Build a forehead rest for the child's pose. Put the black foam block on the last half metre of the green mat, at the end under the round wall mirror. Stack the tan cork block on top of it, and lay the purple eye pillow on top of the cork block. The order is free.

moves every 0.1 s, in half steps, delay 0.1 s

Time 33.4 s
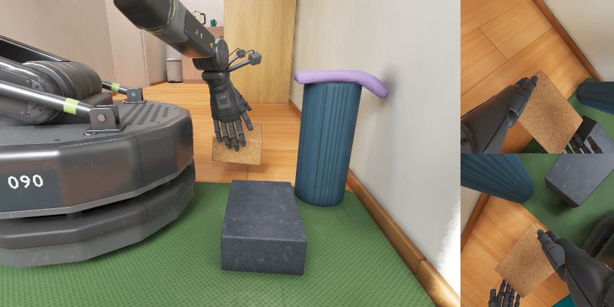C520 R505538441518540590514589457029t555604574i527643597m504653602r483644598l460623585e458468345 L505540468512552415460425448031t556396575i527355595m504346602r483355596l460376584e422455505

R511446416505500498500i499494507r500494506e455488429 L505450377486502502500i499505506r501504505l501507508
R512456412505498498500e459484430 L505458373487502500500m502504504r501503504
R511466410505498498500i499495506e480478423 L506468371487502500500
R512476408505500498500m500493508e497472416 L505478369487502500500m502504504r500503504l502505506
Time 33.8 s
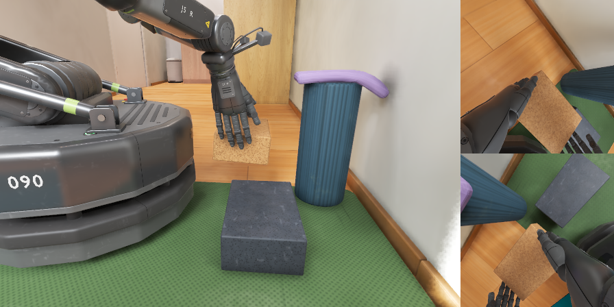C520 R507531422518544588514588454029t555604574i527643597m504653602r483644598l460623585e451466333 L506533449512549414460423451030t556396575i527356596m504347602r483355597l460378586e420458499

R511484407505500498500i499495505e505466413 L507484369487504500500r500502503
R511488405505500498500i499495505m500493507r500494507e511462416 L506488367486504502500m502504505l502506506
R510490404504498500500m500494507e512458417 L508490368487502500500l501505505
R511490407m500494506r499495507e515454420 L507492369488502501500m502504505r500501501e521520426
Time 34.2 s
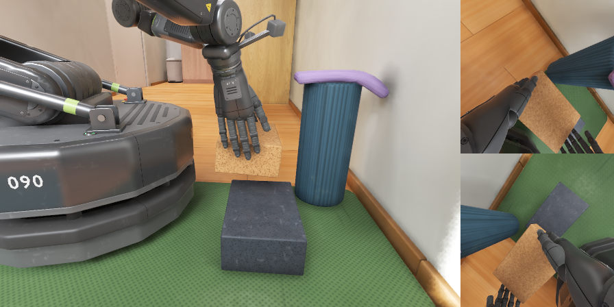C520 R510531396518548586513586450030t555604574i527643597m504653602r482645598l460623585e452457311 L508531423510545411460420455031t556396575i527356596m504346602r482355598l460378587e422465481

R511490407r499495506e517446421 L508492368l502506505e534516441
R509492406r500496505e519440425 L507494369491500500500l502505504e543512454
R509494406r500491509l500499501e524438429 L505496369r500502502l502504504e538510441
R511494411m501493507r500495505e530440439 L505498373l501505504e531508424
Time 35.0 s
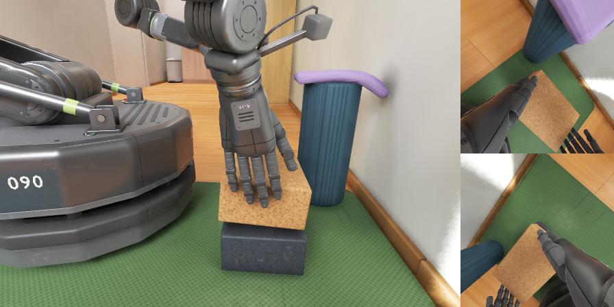C520 R514536358517548586513586450030t555604574i526644597m504653602r482645597l460623585e461438289 L512536384510545411460420455031t556396575i527356596m504346601r482355597l460378586e434468459

R500512518508500497500i500494506e510512512 L498514481i499507507l501503504e519500498
R501498521 L497500483
Rr501496505l501500501
Ri501495505l501499501 Li499507507
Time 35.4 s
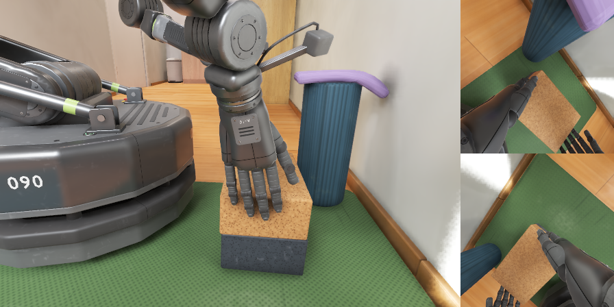C520 R514539356518548586513585449029t555604574i526643598m504653603r482644598l459623585e462439290 L512539383511545411460420454030t556396575i527357597m505347602r483356598l460378587e437468458

R501492521i501495505l501498502 L498494486i499506506m501504504l501503503
R498490508m502495506r501497503l501496504 L501494498
R499488493m502495505r501497503l501500499 L503492513i498505506l502502502
R498480481i501496504m502497503r502497503l500502497 L504484524
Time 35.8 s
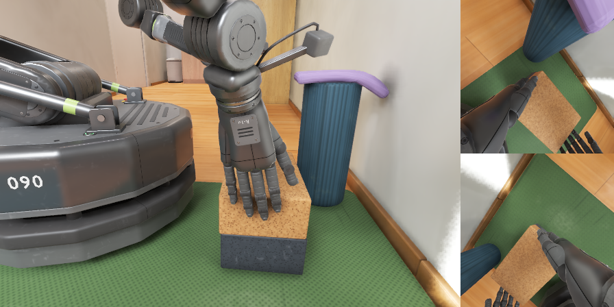C520 R513539355518548586512586450026t555604574i526640600m504650606r482642600l460620589e462439290 L512539384511545411460420455028t556396575i527359599m505349604r482357599l460380588e437468458

R496466471i501498502m501497503r501501499 L505470531m500501501r500499499l500499499
R494444477i500504497m500503497r500503496 L502446528i501500500m499498497r500498498l499497497
R495428488i500505495m499505495 L499430515i501496495m499496496l499497497
R497430496i500505495m499505494r499503497 L499432506i501495494e487498518
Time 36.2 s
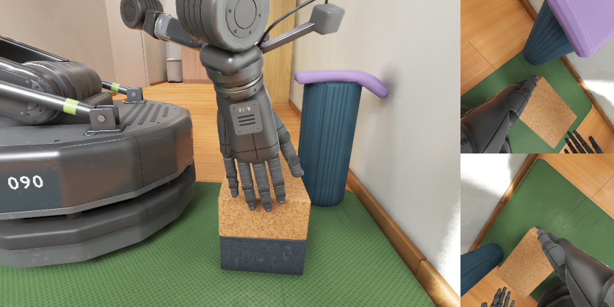C520 R514529350518545588514587453027t555604574i527641600m505650606r483643599l461620588e463428283 L513529390510542410460419458027t556396575i526361601m505349604r482356598l461378586e434468465

R498446499i500502497m499503496 L500448504e495500515
R499468502 L499470502i501498498
hold
hold
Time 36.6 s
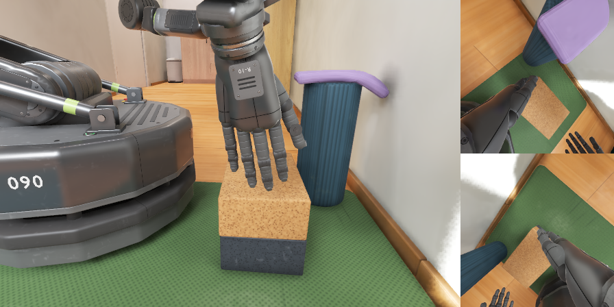C520 R513522350518545588514587453029t555604574i527643597m505653602r482645597l461621588e463423280 L512522390510542410460419458030t556396575i527357597m505346602r482356598l461378586e433468467

Rr500500499
hold
Rr500499500
Rt503499501i499499502m500500501l500500499
Rt519481512i498491511m500494507r500498503
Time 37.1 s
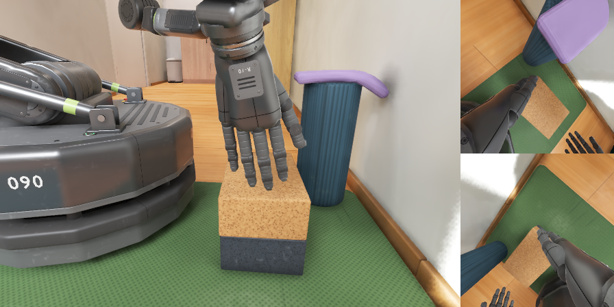C520 R513522350518544588514587453029t555604574i527643597m505653602r482645597l461621588e463423280 L513522390510541410460418458030t556396575i527357597m505346602r482356598l461378586e433468467

Rt522453530i496481518m499482515r502490510l501500501
Rt500424545i495472522m499466520r504476519l505495505
Rt458408541i496473517m500464516r504471519l509489510
Rt441426523i498480510m500474509r503479512l509486511
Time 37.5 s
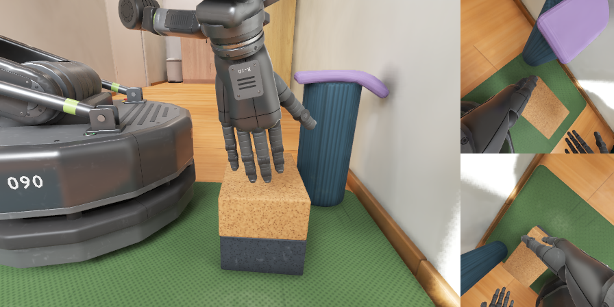C520 R513522350518544588514587453051t577564601i523626614m504636616r484635607l462619591e463423280 L513522390510541410460419458030t556396575i527357597m505346602r482356598l461378586e433468467

Rt457458506i499489505m500484503r502483507
Rt481479497m500493501l503495504
Rt491492497
hold
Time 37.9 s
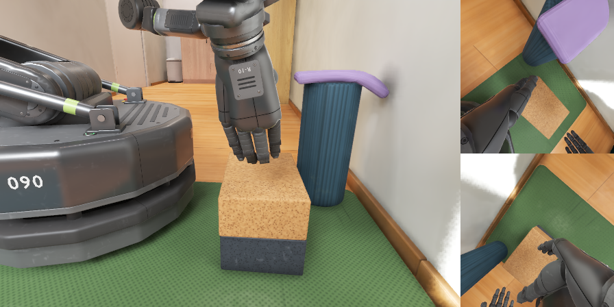C520 R513522350518544588514587453096t522492624i521606624m504607625r487609621l471605601e463423280 L513522390510542410460419458030t556396575i527357597m505346602r482356598l461378586e433468467

R504492502497494496500 L497496510499500497500
R509484504495488493500t498499500 L495492524497500496500
R516474508493480487500 L493490541498500495500
R521468511488474483500 L491486554496500494500
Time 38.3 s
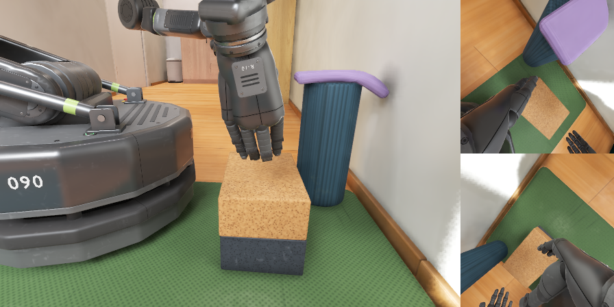C520 R514521350515546588518586452096t516488623i521606624m504607625r488607622l472604602e464423280 L512522392510541409459419459030t556396575i527357597m505346602r482356598l461378586e432468469

R523466512487470482500 L489484564496500491500
R522466513487468482500 L489482568496500491500
R522466513487468480500 L488484570496500491500e480480571
R524468514487470480500 L489482572496500491500e483476574
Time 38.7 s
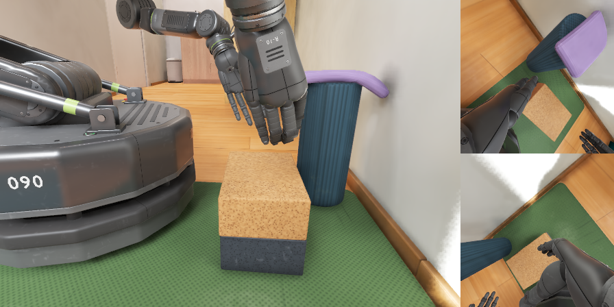C520 R518515353503552585538578451096t515488623i521606624m504607625r488607622l472604602e467420279 L510519404513538408455420460030t556396575i527357597m505346602r482356598l461378586e426466480

R523468516487470480500 L486482573496500491500e481472573
R522470518487468482500 L487482572496500491500
R522470518487468480500 L487484572494500490500
R522472518487470480500 L489482571494500490500
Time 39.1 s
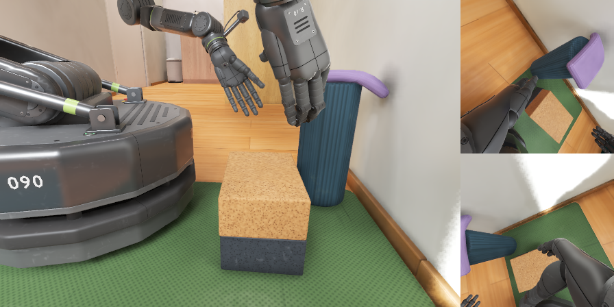C520 R523509356492560580559567455096t515488623i521606624m504607625r488607622l472604602e470419279 L507516420515535407449422463030t556396575i527357597m505346602r482356598l461377586e422460495

R522472520487468480500 L489482572496500491500
R523472521487468482500 L487482572496500491500
R522474520487470482500e524500505 L487484572496500491500
R522476522487470480500 L487484572496500491500
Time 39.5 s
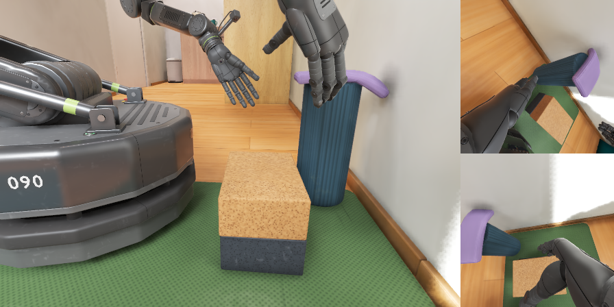C520 R527504359483569571577554466096t515488623i521606624m504607625r488607622l472604602e474419280 L505512434517530406444425465030t556396575i527357597m505346602r482356598l461377586e420451510

R521478521487468480500 L488484565496500491500e519438570
R520478523487468480500 L489486559496500491500
R522478524487468480500 L492488552496500494500
R522482524487468480500 L493490541498500495500
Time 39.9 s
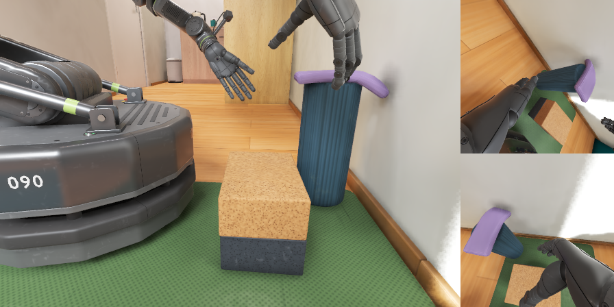C520 R532499364479578558591538482096t515488623i521606624m504607625r488607622l472604602e479420282 L502509449519526405439428468030t556396575i527357597m505346602r482356598l461377586e424436527

R522482524487470480500 L496490527
R519482525487470482500 L496494512
R518482527487468482500
R519484525487468480500
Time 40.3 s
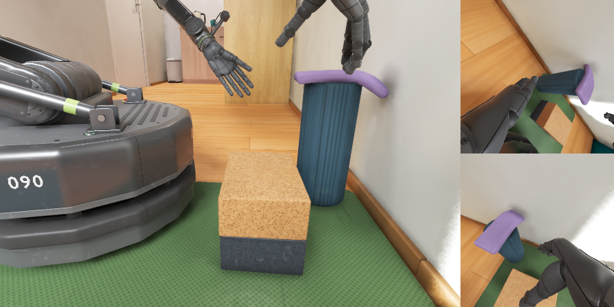C520 R536497368478586547597526499096t515488623i521606624m504607625r488607622l472604602e482422284 L502508454520525405438429468030t556396575i527357597m505346602r482356598l461377586e427432530

R519486525487470480500
R521488526487470480500 L498498499
R520488528487468480500
R517490529487468482500
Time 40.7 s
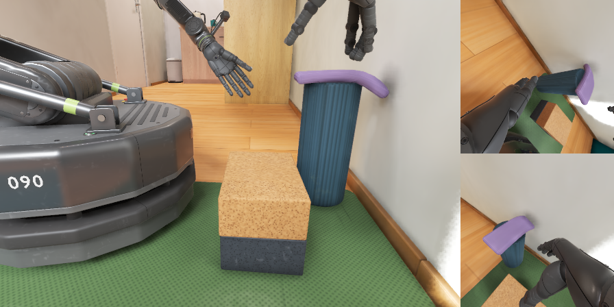C520 R541494373481592534597513519096t515488623i521606624m504607625r488607622l472604602e486425287 L501508454519525405438429468030t556396575i527357597m505346602r482356598l461377586e427432531

R517490529487470480500
R518492531487470480500
R518494531487470480500
R519494529487468480500
